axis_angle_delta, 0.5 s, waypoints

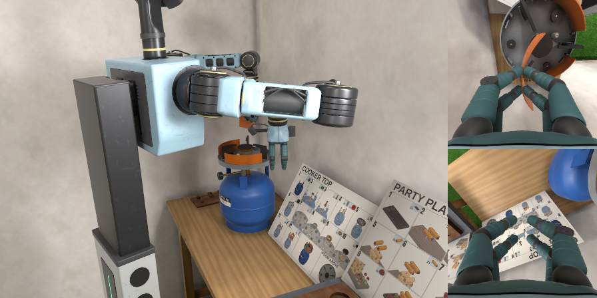R 383 -118 1040, 3 4 -100, 65 76 6, 15, tips 19 -16 131, 19 15 131, -19 15 131, -19 -15 131. L 511 170 1119, -2 0 -100, -97 26 2, 0, tips 19 7 130, 19 -5 131, -19 -6 131, -19 7 131. Base. Camera -391 -957 1466, 53 79 -31, 82 -57 -5

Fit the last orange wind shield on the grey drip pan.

right position: 0.0 -0.1 0.0; gripper: 1.5; thumb: 0.0 0.0 0.0; index: 0.0 0.0 0.0; middle: 0.0 0.0 0.0; ring: 0.0 0.0 0.0
left position: 4.3 -5.8 -6.2; rotation: -0.34 -0.94 -0.09 0.8; thumb: 0.0 -1.5 -0.8; index: 0.0 2.5 -1.5; middle: 0.0 2.2 -1.3; ring: 0.0 -2.2 -1.2
base: 0.0 0.0 0.0
